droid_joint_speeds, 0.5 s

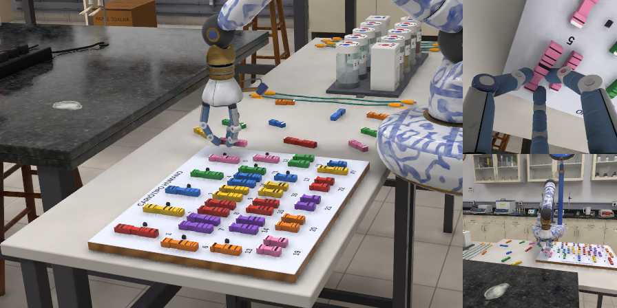R joints -25 45 -17 90 15 48 -83, 566 117 910, 0 -1 -100, 8 100 -1, 18, tips 0 -18 146, 14 8 145, -15 8 145. Torso joints 578. Base. Camera -128 1631 1506, 38 -85 -35, -92 -39 -5

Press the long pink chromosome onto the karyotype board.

[0.01, 0.02, 0.03, -0.02, -0.02, -0.01, -0.06, 0.98, 0.000, 0.000, 0.000, 0.000, 0.000, 0.000, 0.000, 0.000, 0.000, 0.000, 0.000, 0.000, 0.000]
